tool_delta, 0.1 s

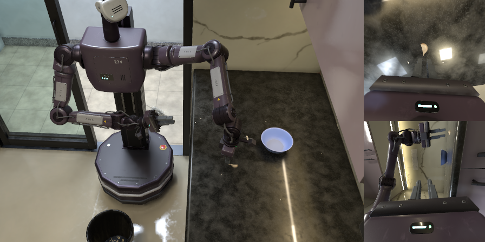R -51 1219 1142, 94 -28 -18, 27 96 -6, 16. L 204 1252 936, 1 100 0, -37 0 -93, 12. Camera 2140, 0 73 68, 100 0 0

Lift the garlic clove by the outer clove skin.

R500500500 L501499503
